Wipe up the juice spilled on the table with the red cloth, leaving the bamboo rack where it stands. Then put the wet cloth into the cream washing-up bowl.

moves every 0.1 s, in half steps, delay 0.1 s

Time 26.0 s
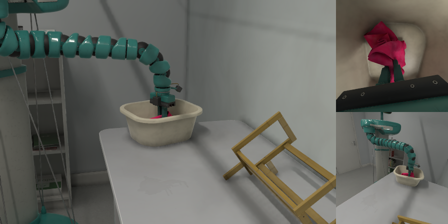C517 R494641668501600500572499431010e441558663

hold
hold
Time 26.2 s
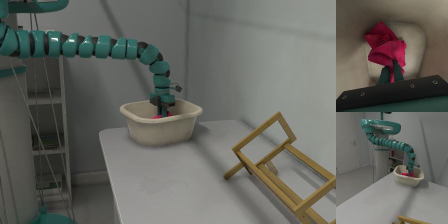C517 R494641668501600500572499431010e441558663

hold
hold
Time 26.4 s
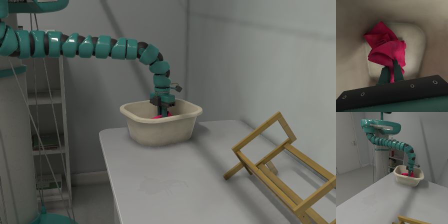C517 R494641668501600500572499431010e441558663

R497498498
hold
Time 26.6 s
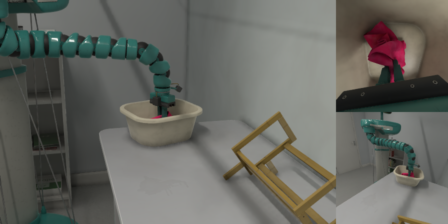C517 R494641668501600500572499431010e441558663

hold
hold
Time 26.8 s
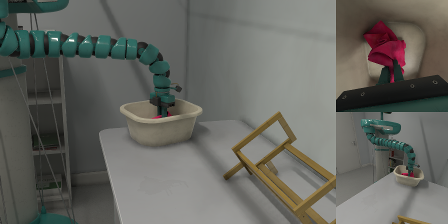C517 R494641668501600500572499431010e441558663

hold
hold
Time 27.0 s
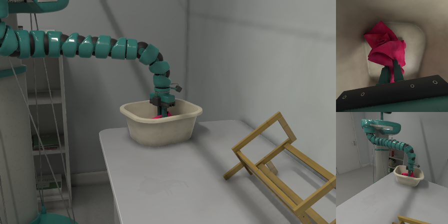C517 R494641668501600500572499431010e441558663

hold
R497500501500500500540
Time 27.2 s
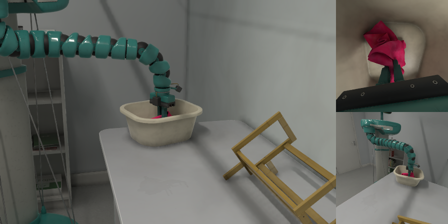C517 R494641668501600500572499431010e441558663

R497500501500500500540
R497498501500500500540
